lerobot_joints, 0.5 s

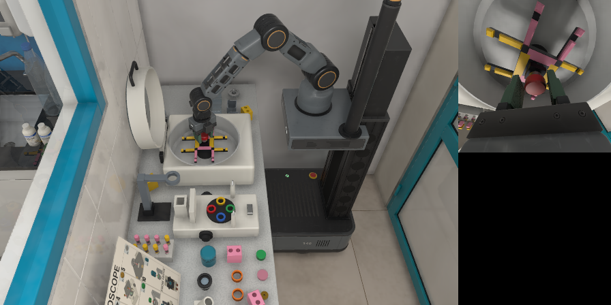R joints -20 40 96 0 44 74, 518 162 132, 0 0 -100, -81 -59 0, 44. Torso joints 557. Base. Camera 417 1229 1228, 0 -67 -75, -100 0 0
{"j1.pos": -19.5, "j2.pos": 39.8, "j3.pos": 96.4, "j4.pos": -0.2, "j5.pos": 44.0, "j6.pos": 73.7, "grip.pos": 46, "t1.pos": 556.8, "forward.pos": 0.0, "left.pos": 0.0, "turn_left.pos": 0.0}

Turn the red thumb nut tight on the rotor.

{"j1.pos": -19.5, "j2.pos": 39.9, "j3.pos": 96.2, "j4.pos": -0.2, "j5.pos": 44.4, "j6.pos": 11.1, "grip.pos": 46, "t1.pos": 556.8, "forward.pos": 0.0, "left.pos": 0.0, "turn_left.pos": 0.0}
